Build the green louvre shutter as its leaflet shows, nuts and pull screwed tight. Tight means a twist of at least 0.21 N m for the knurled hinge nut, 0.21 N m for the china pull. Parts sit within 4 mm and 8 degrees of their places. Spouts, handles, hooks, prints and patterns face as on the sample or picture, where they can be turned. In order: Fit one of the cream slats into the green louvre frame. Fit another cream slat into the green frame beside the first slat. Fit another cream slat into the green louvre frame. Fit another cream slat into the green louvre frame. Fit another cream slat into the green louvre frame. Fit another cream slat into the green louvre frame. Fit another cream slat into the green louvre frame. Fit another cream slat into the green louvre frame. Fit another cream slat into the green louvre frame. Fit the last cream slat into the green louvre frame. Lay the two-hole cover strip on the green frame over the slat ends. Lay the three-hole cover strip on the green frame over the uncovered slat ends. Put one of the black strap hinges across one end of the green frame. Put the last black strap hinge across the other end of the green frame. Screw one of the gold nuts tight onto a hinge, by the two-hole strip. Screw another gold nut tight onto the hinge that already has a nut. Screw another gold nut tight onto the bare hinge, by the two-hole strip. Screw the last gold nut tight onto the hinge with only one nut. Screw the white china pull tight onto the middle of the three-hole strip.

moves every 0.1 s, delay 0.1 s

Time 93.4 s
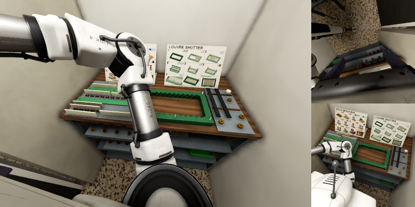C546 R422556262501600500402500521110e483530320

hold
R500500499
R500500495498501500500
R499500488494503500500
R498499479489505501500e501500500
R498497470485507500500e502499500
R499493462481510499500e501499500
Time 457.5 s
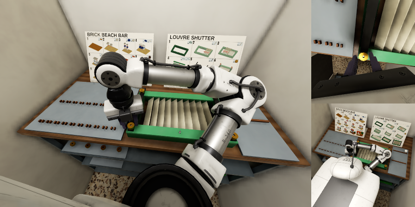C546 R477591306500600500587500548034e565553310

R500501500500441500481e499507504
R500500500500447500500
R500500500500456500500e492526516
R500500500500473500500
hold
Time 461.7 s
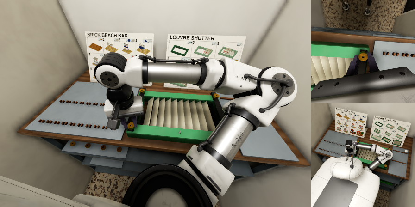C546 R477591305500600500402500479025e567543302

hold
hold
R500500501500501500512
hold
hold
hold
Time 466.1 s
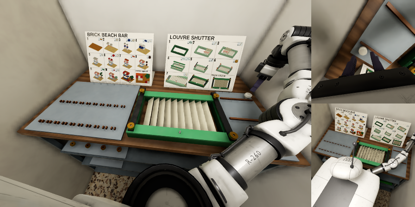C546 R627587361500600500427500432041e583554287

R500505501
R500511501
R500518501
R499522501
R499521500
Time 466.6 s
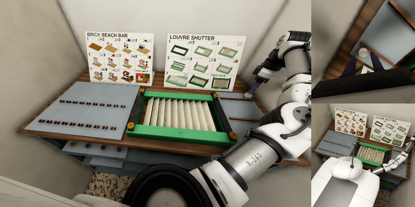C546 R627593362500600500427500432041e585558285

R500517500
R500513500
R500511500
R500506500
hold
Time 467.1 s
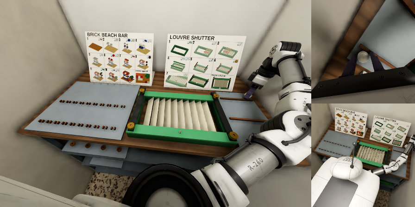C546 R627599362500600500427500432041e586561283

hold
R500500500500499500478
hold
hold
hold
hold
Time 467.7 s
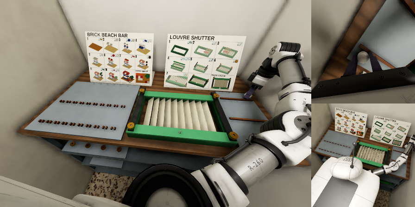C546 R627599362500600500427500431031e587561283

hold
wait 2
R500494500
R500486500
R499473499500498500500e493483504
R496464497500494500500
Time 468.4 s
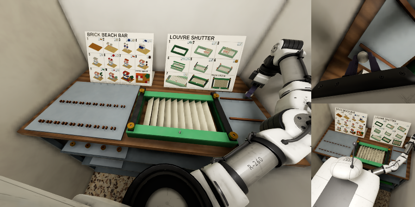C546 R627594361500600500428500431030e585558284

R487464491500488500500
R478473485500482500500
R470484479500474500500
R463493474500468501500e514498455
R458499471500463501500e511493451
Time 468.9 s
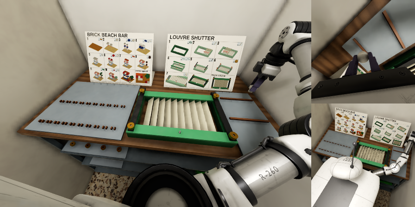C546 R618582355501600500452500412030e587553276

R455500469500460501500e508493453
R453500468500458501500e506498457
R452500468500457501500e504500460
R453500467499458501500e500494462
R453500467499458501500e499495466
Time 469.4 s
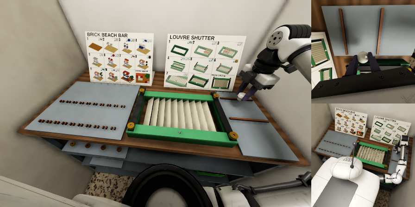C546 R593582337501600501527500404030e591550250

R453500467499458501500e500502470
R453500468500457501500e497497471
R453500468500458501500e497497473
R452500468500458501500e498501477
R453500468499458501500e496498478
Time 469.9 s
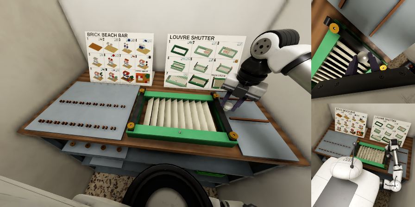C546 R569583320500600501584500446030e590550235

R453500468499457500500e497501482
R452499468499458500500e502509489
R453500468500458501500e505517496
R454501468499460501500e505515501
R455501469499464501500e506514503
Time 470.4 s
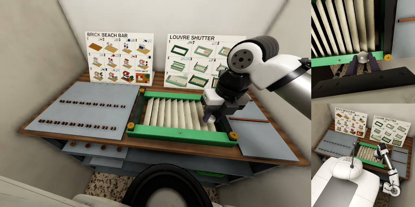C546 R546582304501600500599499515030e591553230

R457503471499473501500e504508506
R461505475500481501500e502503506
R471506482500490501500e501501504
R481506489500496501500e500500503
R491504495e500500501
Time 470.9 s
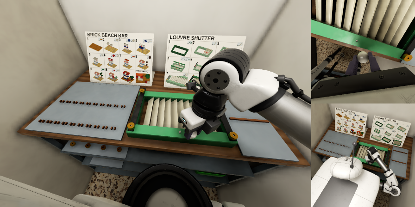C546 R531585293501600500590499543030e592555232

Re500500501
hold
hold
R497500506
R494500512
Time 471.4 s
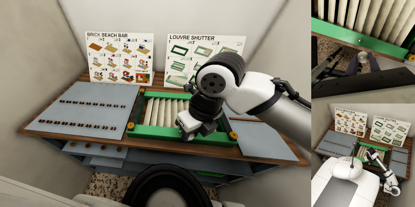C546 R529585292500600500590500544030e592555233

R491500517e499488520
R490500519e498486521
R491503517e498489518
R494505512e499495512
R497507506e500500506
